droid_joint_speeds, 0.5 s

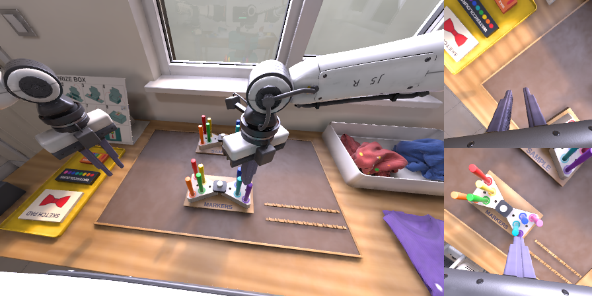R joints 113 20 -107 110 -72 75 54, 372 -39 169, 0 0 -100, 50 -87 0, 0. L joints 122 75 -120 117 98 -88 -80, 379 361 159, 0 0 -100, 87 -50 0, 25. Torso joints 319. Base. Camera 149 8 528, 68 6 -73, 10 -100 0

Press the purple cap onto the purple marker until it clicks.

[-0.05, 0.04, -0.06, 0.07, -0.09, -0.06, 0.03, 1.00, -0.01, -0.01, 0.00, -0.01, 0.00, 0.01, -0.01, 0.81, 0.001, 0.000, 0.000, 0.000]
